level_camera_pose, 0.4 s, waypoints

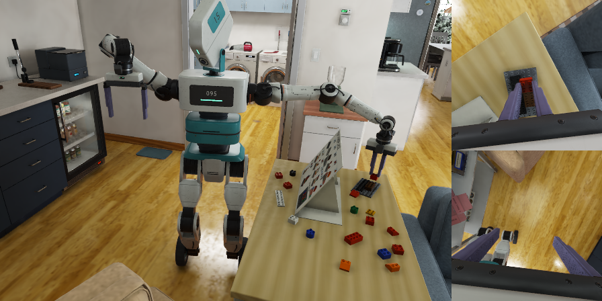R -377 419 1245, 0 100 0, -100 0 8, 128. L 756 741 1413, 0 100 0, 78 0 -63, 25. Base. Camera 812, 1 41 91, 100 -3 0
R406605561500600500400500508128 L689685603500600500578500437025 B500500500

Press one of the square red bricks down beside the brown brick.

L689687603501600500578499437000
